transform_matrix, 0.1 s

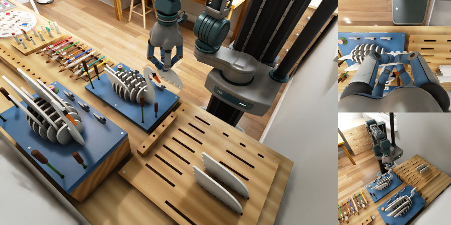R 357 -198 1056, 0 1 -100, 71 71 0, 8, tips 0 -13 156, 13 0 156, 0 14 157, -14 0 156. Base. Camera 802 110 1491, -52 -31 -80, -59 81 7
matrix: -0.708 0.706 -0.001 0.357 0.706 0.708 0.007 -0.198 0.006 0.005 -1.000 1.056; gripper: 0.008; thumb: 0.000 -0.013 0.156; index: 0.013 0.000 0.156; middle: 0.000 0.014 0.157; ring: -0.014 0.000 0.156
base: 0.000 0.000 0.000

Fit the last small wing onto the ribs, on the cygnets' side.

matrix: -0.707 0.708 -0.003 0.358 0.708 0.707 -0.001 -0.260 0.002 -0.003 -1.000 1.053; gripper: 0.000; thumb: 0.000 0.000 0.149; index: -0.005 0.000 0.146; middle: 0.000 -0.007 0.145; ring: 0.005 0.000 0.145
